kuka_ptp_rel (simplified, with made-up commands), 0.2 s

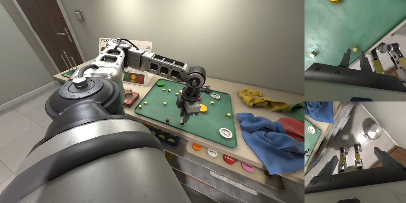R joints 133 40 -103 104 -55 98 -117, 372 -156 315, 0 0 -100, 0 -100 0, 110. L joints 88 72 -99 121 -96 81 29, 359 294 53, 0 0 -100, -36 -93 0, 27. Torso joints 381. Base. Head 63 42. Camera 79 74 441, 34 66 -67, 89 -46 0

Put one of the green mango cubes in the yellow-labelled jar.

L: PTP_REL {A1 -0.27, A2 -0.06, A3 -0.11, A4 -0.17, A5 -0.24, A6 -0.28, A7 -0.08}
